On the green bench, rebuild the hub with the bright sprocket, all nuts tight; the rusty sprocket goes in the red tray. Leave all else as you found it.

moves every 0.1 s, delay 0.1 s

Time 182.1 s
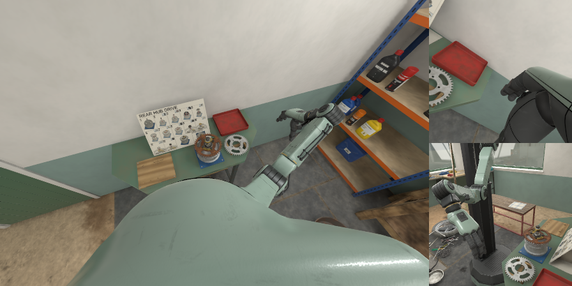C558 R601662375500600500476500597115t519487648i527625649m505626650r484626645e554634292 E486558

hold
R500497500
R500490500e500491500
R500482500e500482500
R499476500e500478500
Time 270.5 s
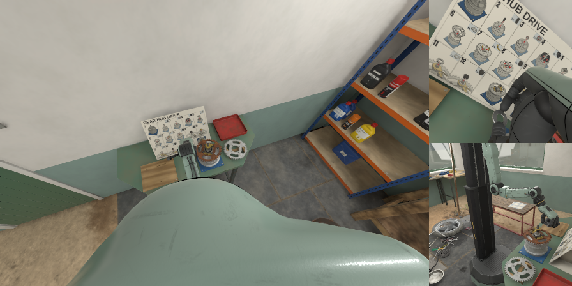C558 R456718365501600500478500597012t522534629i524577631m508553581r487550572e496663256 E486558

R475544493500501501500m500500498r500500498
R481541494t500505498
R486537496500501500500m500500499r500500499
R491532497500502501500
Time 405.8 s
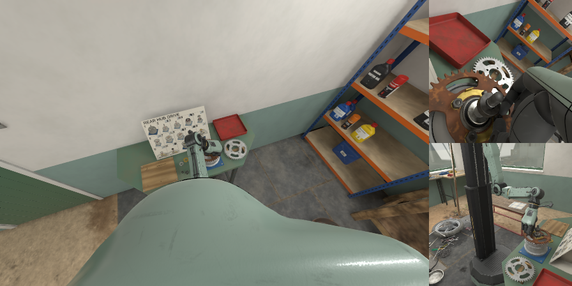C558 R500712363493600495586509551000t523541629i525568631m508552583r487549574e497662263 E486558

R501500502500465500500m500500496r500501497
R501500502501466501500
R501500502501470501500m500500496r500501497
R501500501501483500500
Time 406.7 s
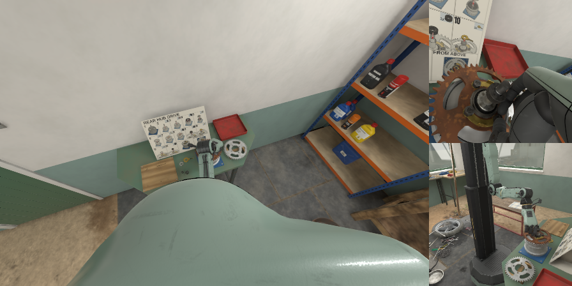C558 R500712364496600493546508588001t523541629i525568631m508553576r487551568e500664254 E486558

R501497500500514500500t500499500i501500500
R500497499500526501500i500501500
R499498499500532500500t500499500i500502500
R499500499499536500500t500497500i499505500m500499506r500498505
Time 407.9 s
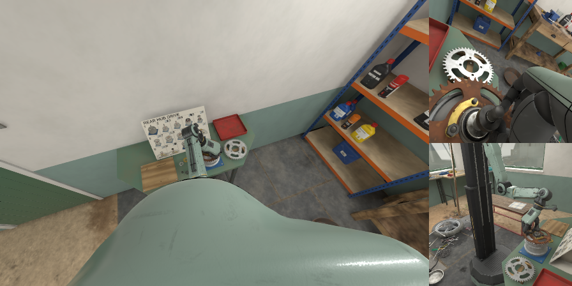C558 R499712363492600501599508488005t522539628i524573631m508553589r487548579e493658277 E486558

Rm500500501
hold
Rt500502500i500498500
R500500500500499500500t500505500i500495500
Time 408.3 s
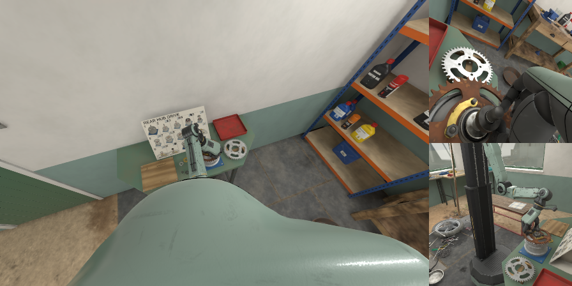C558 R499712363492600501599508489004t522539628i524573631m508553590r487548579e493658278 E486558

hold
R501500499500498500500t500499500i501495500
R501501500500497500500t500500499i500499499
R501501500500492500500t500504498i500497498m500500498r500500499
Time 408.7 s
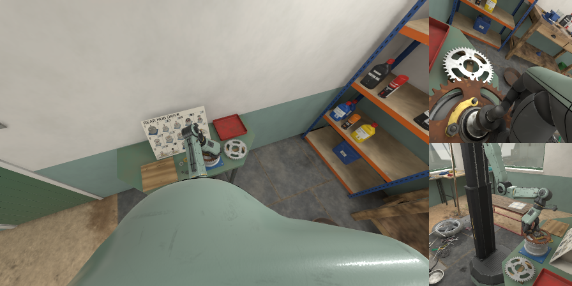C558 R500712363492600500599508491001t522540629i525568631m508553590r487548579e493658277 E486558

R500500501500485500500t501508496i501494496m500499496r500500496
R501500501500473500500t501510495i501492496
R501500501500463501500m500500496r500500496
R501500501501461501500m500500496r500500497
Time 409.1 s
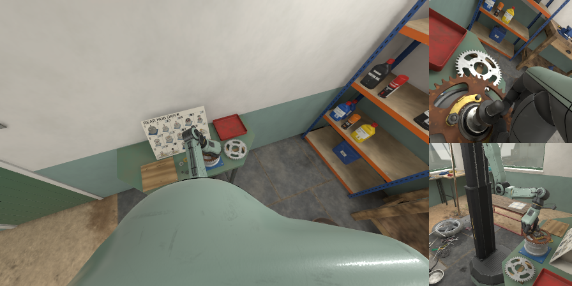C558 R500712363492600497597509523000t522541629i524568630m508552586r487548576e495661268 E486558

R501500502501462500500i502492496m500500496r500500497
R501500502501463500500t501510495m500500496r500501497
R501500502501465500500
R500500502500467500500i501492496m500500496r500501497
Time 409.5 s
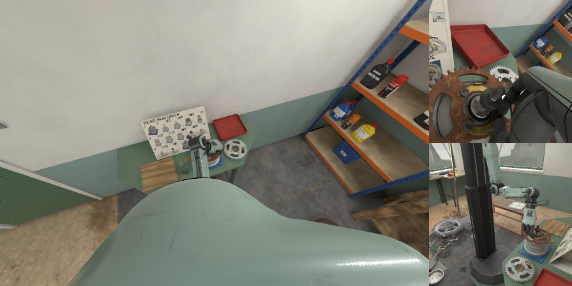C558 R500712364494600493569509572000t523541629i525568631m508552581r487549572e499663257 E486558

R500500501500476500500
R500500501501490500500m500501497r500501497
hold
R501500500
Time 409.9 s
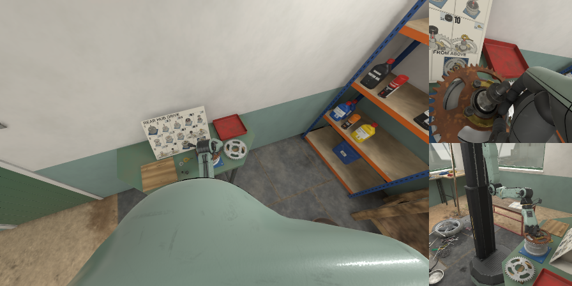C558 R500712364497600492546508589001t523541629i525568631m508553577r487550568e500663254 E486558

Rm500501499r500501499
R501499500t500505498i500496498r500501500
R500498500t500499500i500501500m500499500r500500501
R500497500500509500500m500499501r500499501
R500496499500522501500
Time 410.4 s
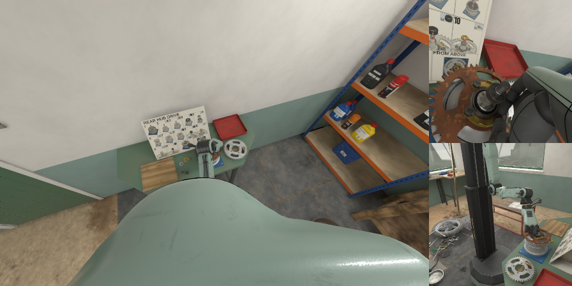C558 R500712364496600493548508588001t523541629i524568631m508553576r487551568e499663255 E486558

R500498499500530500500t500498500i500503500m500500502r500499502
R499500499499534500500t500498500i500505500m500499507r500498506
R499501499499537500500t499499500i499504500m500499508r500499507
R499501498499538500500m500500507r500499507
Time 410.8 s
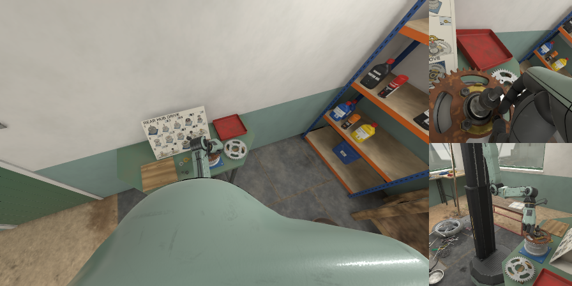C558 R500711364492600495582509557005t523539629i525573631m508552581r487549572e497662263 E486558

R499501498499539500500m499501506r500500505
R499502499499541500500
R498503499499537499500r500500502
R499502499499521499500m500500501
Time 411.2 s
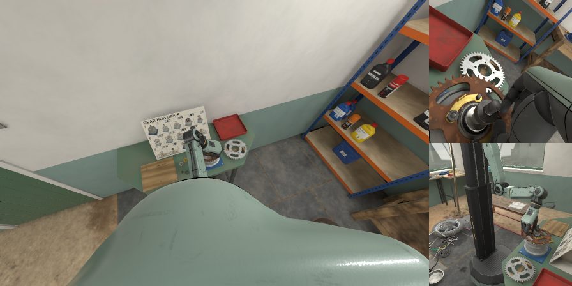C558 R500712363491600501600509500006t522539629i524574631m508552588r487549579e493658276 E486558

Rm500500501
hold
hold
hold
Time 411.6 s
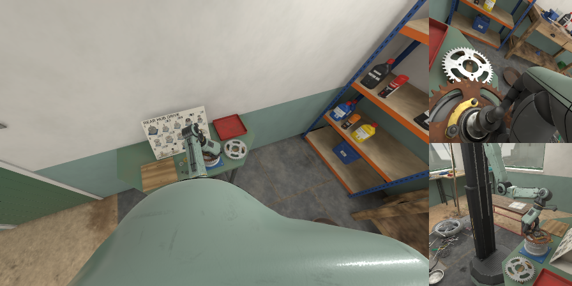C558 R499712363492600501599508489005t522539629i524574631m508552589r487548579e493658278 E486558

Rt500501500i500499500
R500501501500499500500t500504500i500496500
R500500500500498500500t501505500i501495500
R500500499500497500500i501495500
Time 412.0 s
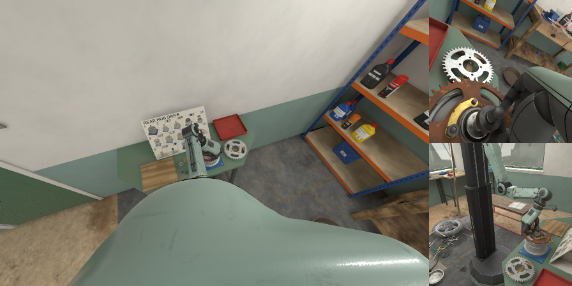C558 R500712363492600501599508490003t522540629i524572631m508552589r487548579e493658277 E486558

R501500499500493500500t500499499i501495500
R501500500500486500500t500500499i500499500
R501500501500474500500t500504498i500497498m500500499r500500499
R501500502500463501500t501507497i501495496m500500496r500500497
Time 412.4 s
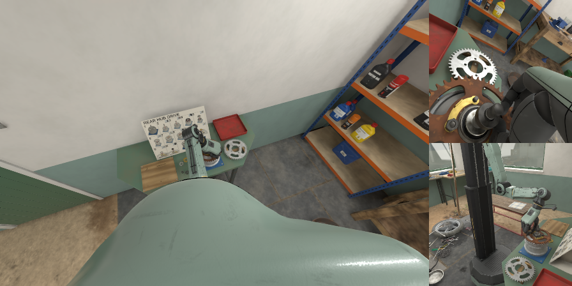C558 R500712363492600499599509507001t522541629i525568631m508552589r487548579e494660272 E486558

R501500501500461500500t501510495i501492495r500500496
R501500501501462500500m500500496
R501500501501463500500m500500496r500500497
R501500501501465500500m500500496r500500497
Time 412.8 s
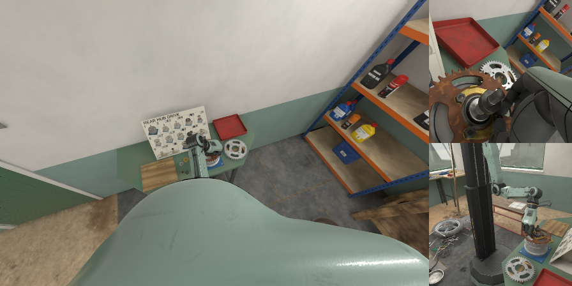C558 R500712364493600494579509561001t523541629i524568631m508553584r487548575e498663260 E486558

R501500502501467500500t500511495m500500496r500500497
R501500501501475500500m500500496r500501497
R501500501501488501500m500500496r500501497
hold
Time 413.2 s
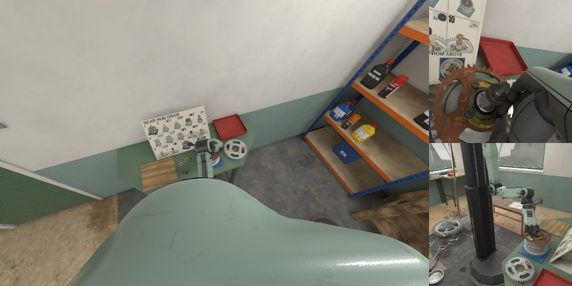C558 R500712364496600492547508588001t523541629i524568631m508553579r487549571e500663255 E486558

R501500500500500500500m500501498r500501497
hold
R501499500t500505498i501496498r500500499
R501498500t500499500i500499500m500499501r500499502
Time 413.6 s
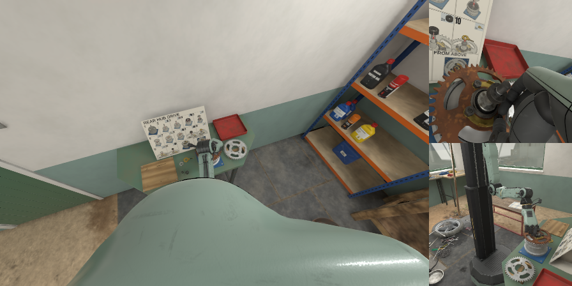C558 R500712364496600492546509589001t523541629i524568631m508554577r487550568e500663254 E486558

R501497500500508500500i500501500
R501497500500521500500
R500498499500530500500t500498500i500503500m500500501r500500501
R499499499500534500500i499505500m500500506r500499505
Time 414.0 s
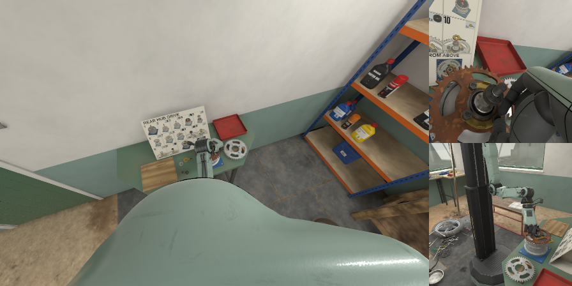C558 R500711364495600493563509577002t523540629i524569631m508553578r487549570e498663258 E486558

R498500499500536500500t500499499m500500507r500499507
R499501499499538500500m500500507r500500507
R499502499499540500500m500500506r500500504
R498502499499541500500m500499504r500500502
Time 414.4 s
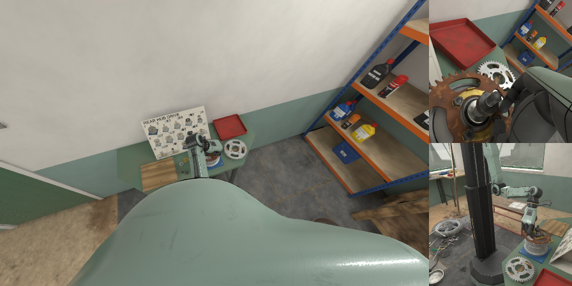C558 R500711363491600498594509532005t523539629i524574631m508552585r487548578e495661269 E486558

R498502499499537500500m500500503r500500501
R499502499499522500500t500501500r500500501
R500501499499507500500m500501501
hold
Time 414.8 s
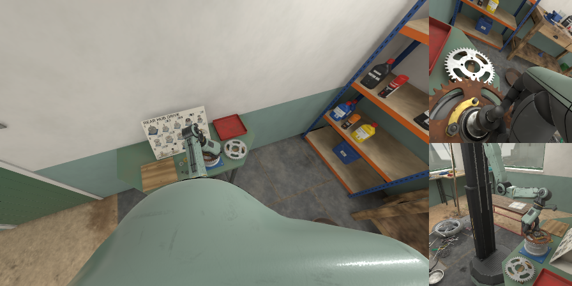C558 R499712363491600501599509489005t523539628i524574631m508552589r487548579e493658277 E486558

hold
hold
Rt500499500
Rt500503500i501496500
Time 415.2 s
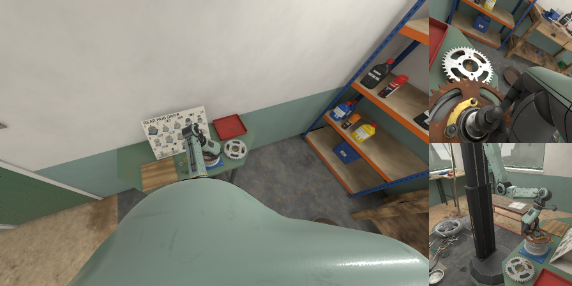C558 R499712363491600501599509489005t523539628i524574631m508552589r487548580e493658278 E486558

R500500500500499500500t500504500i501495500
R500500500500498500500i501495500
R501500500500497500500t499499500i500495500
R501500500500493500500i500495500
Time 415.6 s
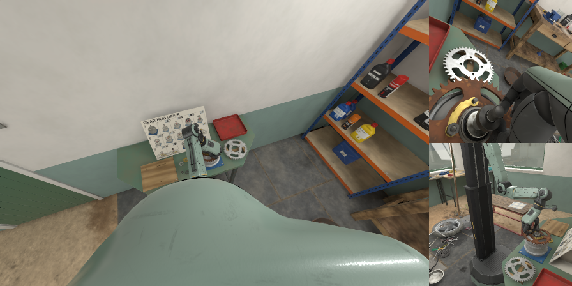C558 R499712363491600500599509491000t523541629i525569631m508552589r487548580e493658277 E486558

R501500500500486500500t500503498i500498498
R501500501500474500500t501507497i501496497m500500496r500500497
R501500502501464500500t502511495i502493495r500500496
R501500501501461500500i501493496m500500496
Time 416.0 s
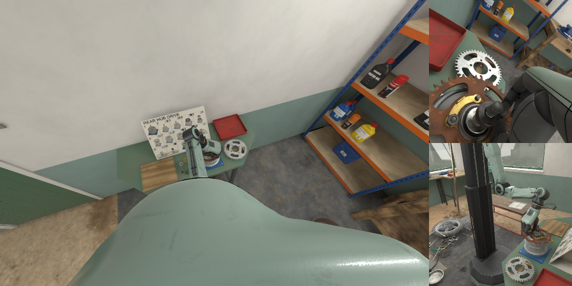C558 R500712363491600497597509521001t522540629i525568630m508553587r487548578e495661268 E486558

R501500501500462500500i501492496m500500496r500500497
R501500502500463500500m500500496r500500497
R501500502501465500500t501511495m500500496r500500497
R500500502501467500500m500500496r500501497
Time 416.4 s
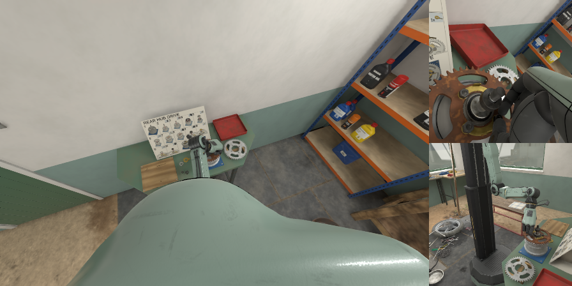C558 R500712364494600493570509571001t522540629i525568630m508553582r487548574e499663257 E486558

R500500501501475500500m500500496r500501497
R501500501501488501500
Rm500501497r500501497
hold
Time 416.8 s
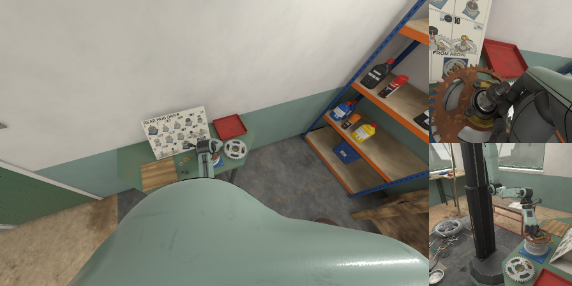C558 R500712364496600492545508589001t522540629i525568631m508553578r487549570e500663254 E486558

hold
R501499500t501505497i501496498
R501498500500503500500t500501500i500499500m500499501r500499501
R500497500500515500500t500499500i500501500
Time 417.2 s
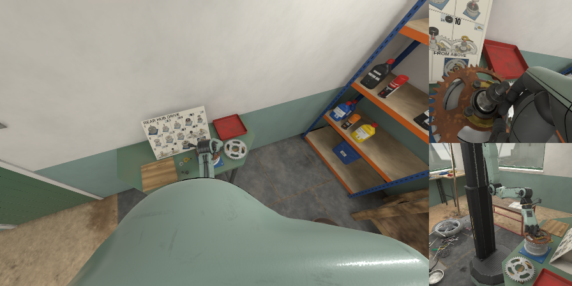C558 R500712364496600493547508588001t523540629i525567631m508553576r487550568e500663254 E486558

R500497499500527500500r500500501
R500498499499532500500t500498500i500502500m500500501r500500501
R499500499499535500500t500497500i499505500m500500506r500499505
R498501499500537500500t499499499m500500507r500499507
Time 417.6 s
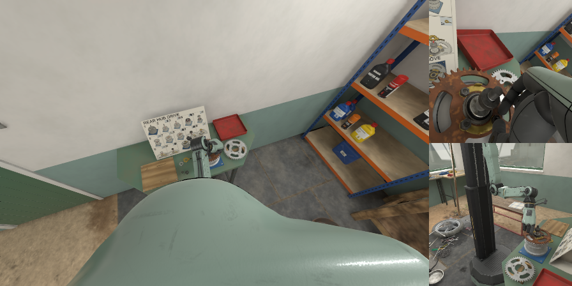C558 R500711364493600495581509558004t523538629i524570631m508553579r487549571e497662261 E486558

R499501498499539500500t500501499m500500507r500499507
R499502498499541500500m500500507r500500505
R498503499499541500500t500501500m500499504r500500503
R498502499499530500500m500500503
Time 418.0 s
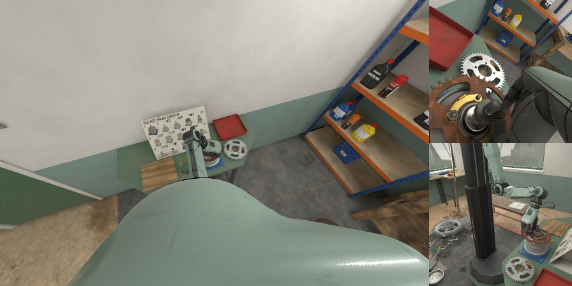C558 R500712363491600501600509501005t522539629i524573631m508552588r487548579e493659274 E486558

R499500500499514499500r500500501
hold
Rm500500501
hold
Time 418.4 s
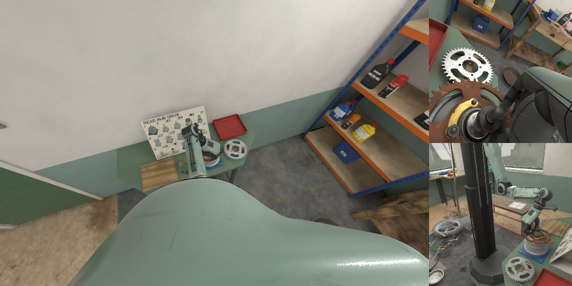C558 R499712363492600501599508489005t522539629i524573631m508552589r487548579e492658278 E486558

hold
R500501500500499501500t500502500i500498500
Rt500505500i501495500
R501500500500498500500i501495500
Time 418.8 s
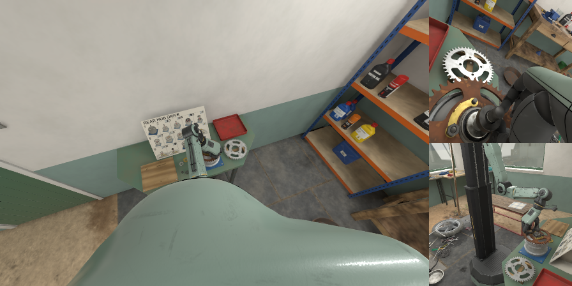C558 R499712363491600501599509490002t522541629i524571631m508552589r487548579e493658277 E486558

R501500500500497500500t500499500i501495500
R501500500500493500500i500495500
R501500500500486500500t500503498i500497498m500500499
R500500501500474500500t501508496i501495496m500500497r500500497
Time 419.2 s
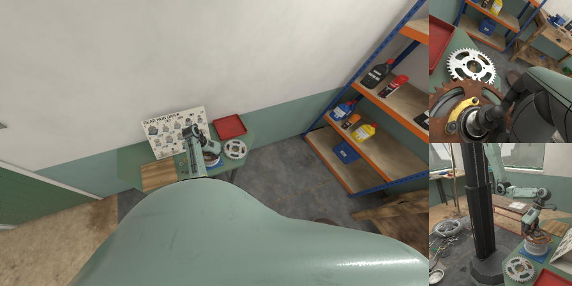C558 R500712363491600500600509502001t522540629i524567631m508552589r487548579e493659274 E486558

R500500501500463500500t501511495i501493495m500500496r500500496
R501500501501461500500m500500496
R501500501501462500500i502492496m500500496r500500497
R501500501500463500500m500500496r500500497
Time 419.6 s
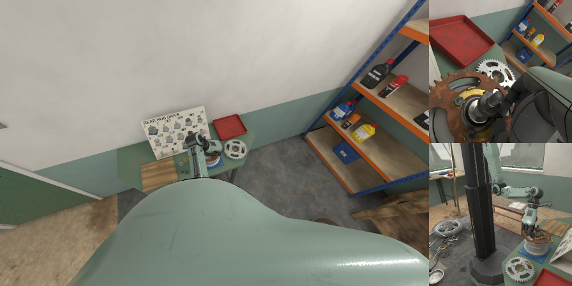C558 R500712364493600495583509555000t522541629i524568631m508552584r487548575e497662262 E486558

R501500502500465500500m500500496r500500497
R501500502501467500500m500500496r500501497
R501500501501475500500t501511495m500500496r500501497
R501500501501488500500
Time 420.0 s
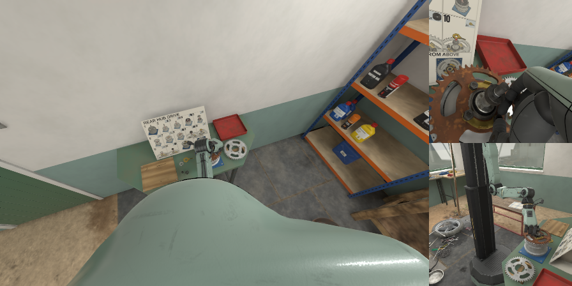C558 R500712364497600492548509587000t523541629i525568631m508552579r487549571e500663255 E486558

Rm500501498r500501497
hold
Rm500502498r500501498
Rt500505498i500496498m500500499r499500500
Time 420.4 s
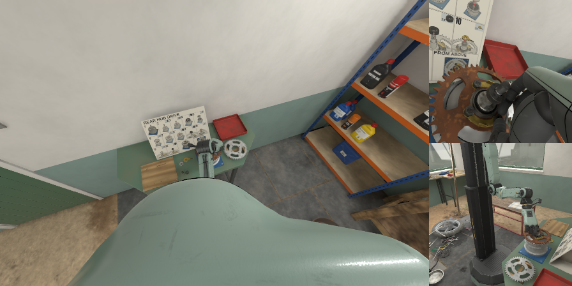C558 R500712364497600492545508589001t522541629i525568631m508554576r487550568e500663254 E486558

R501498500t500499500i500499500m500499501r500499501
R501497500500508501500i500501500
R500497499500522501500t500499500
R499498499500530500500t500498500i500504500m500500502r500500502
R499500499499534500500i499505500m500499507r500499506
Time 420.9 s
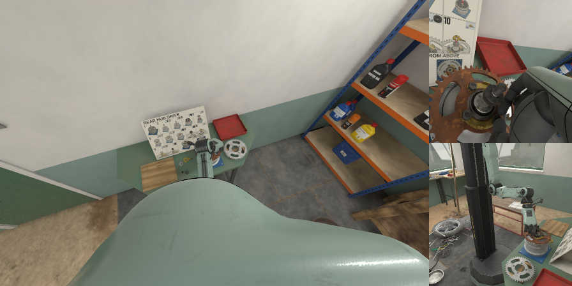C558 R500711364494600494563509577002t522540629i525569631m508553577r487549569e498663257 E486558

R499501499499537500500t500499500m500500507r500499507
R499500499500538500500m500500508r500499507
R499501499500539500500t500501500i499501500m500501505
R499503499499541500500m500500504r500500503
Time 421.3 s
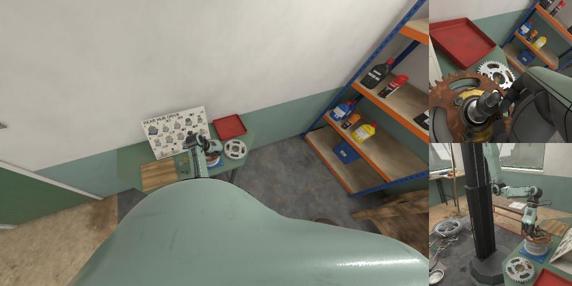C558 R500711363491600498594509532005t522538629i524573631m508552586r487548577e495661268 E486558

R498503499499538499500
R499501499499523499500
hold
hold
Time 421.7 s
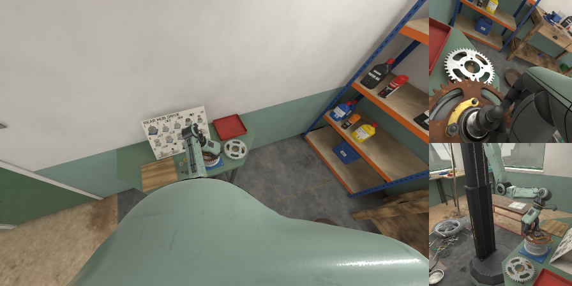C558 R500712363492600502599508489005t522539629i524574631m508552589r487548579e493658277 E486558

hold
hold
Rt500502500i500498500
R499501501500499500500t500505500i501495500
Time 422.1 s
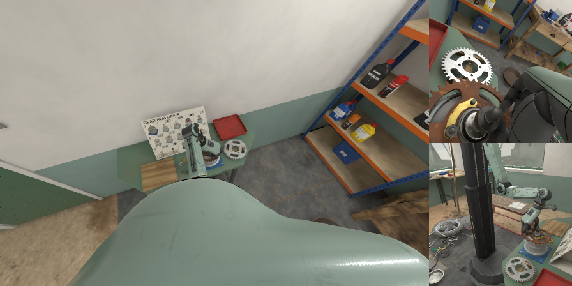C558 R500712363492600501599508489004t522539629i524574631m508552589r487548579e493658278 E486558

R500500500500498501500i501495500
R500500499500497500500t500499500i501495500
R501500500500493500500t500498499i500495500
R501501500500486500500t500503497i500497498
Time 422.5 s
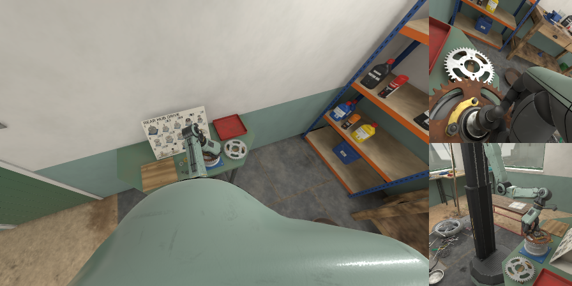C558 R499712363492600501599508493000t522541630i525569631m508552589r487548579e493658276 E486558

R501500501500474500500t501507496i501495496m500500497r500500497
R501500501500463500500t501511495i502493495m500500496r500500496
R501500502500461500500
R501500502501462500500m500500496r500500497
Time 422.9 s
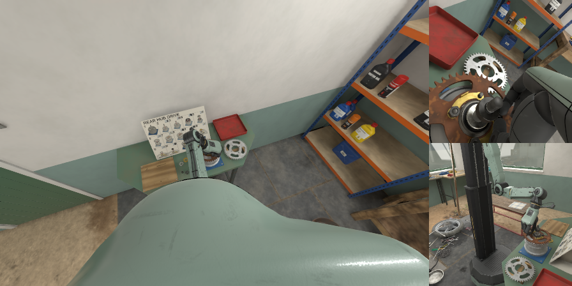C558 R500712363492600496593509536000t522541629i525568631m508552586r487548576e496662265 E486558

R501500502501463500500m500500496r500500497
R501500502500466500500m500500496r500500497
R501500502500467500500m500500496r500501497
R501500502501475500500m500500496r500501497
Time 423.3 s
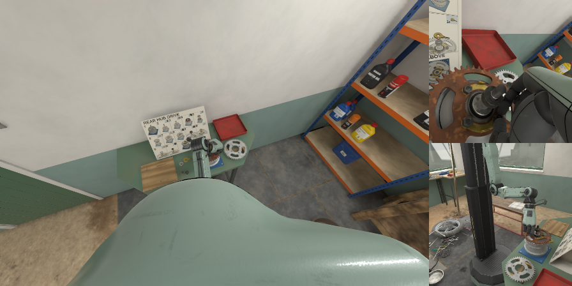C558 R500712364495600492560509579000t522541629i525568631m508552581r487548573e499663256 E486558

R501500501501489500500
Rm500501497r500501497
R500500501500500501500
hold
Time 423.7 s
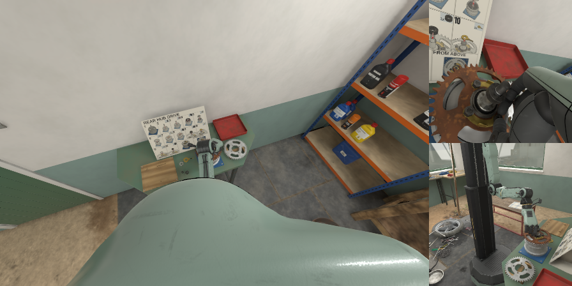C558 R500712364497600492546508589001t522541629i525568631m508553577r487550569e500663255 E486558

Rm500501499r500502499
R501499500t501505498i500496498r500501500
R500498500t500501500i500499500m500500501r500499501
R500497500500508500500t500499500i500501500m500499501
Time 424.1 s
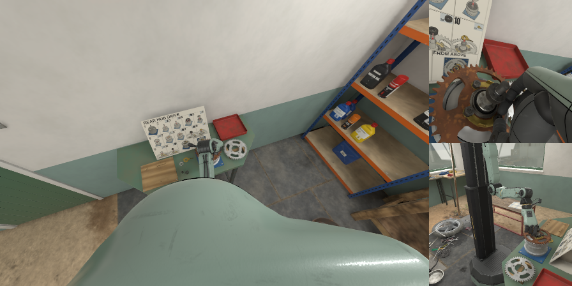C558 R500712364496600492546509588001t522541629i525568631m508554576r487551568e500663254 E486558

R500496499500521500500r500499500
R500498499500530500500t500498500i500502500
R499500499499534500500t500497500i499505500m500499505r500499504
R499501499499536500500t500499500m500499508r500499507
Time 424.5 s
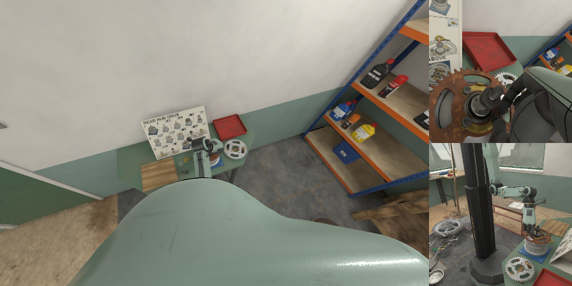C558 R500711364493600495577509563004t522539629i525571631m508553578r487549569e498663260 E486558

R499501498499537499500m500499508r500499507
R499501498499539499500m499500507r500500506
R499502499499541500500m499501505r500500504
R499503499499538500500m500501503r500500503
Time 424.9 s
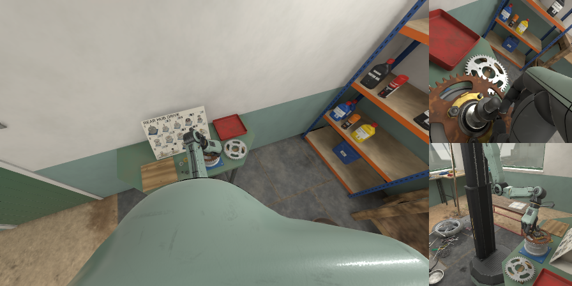C558 R500711363491600500599509509005t522539629i524574631m508552588r487548578e494660273 E486558

R499502499499522500500
R499501499499507500500m500500501
R500500499
hold
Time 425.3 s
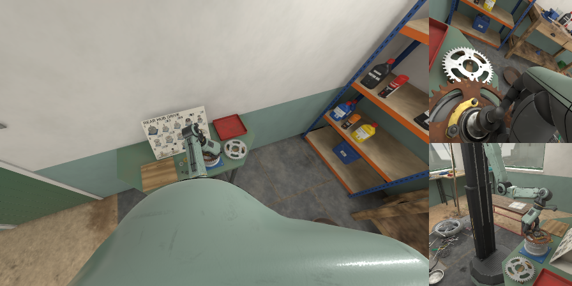C558 R499712363491600501599509489005t522539629i524574631m508552589r487548579e493658278 E486558

hold
hold
R500500500500499500500t500504500i500496500
R500500500t500505500i500495500
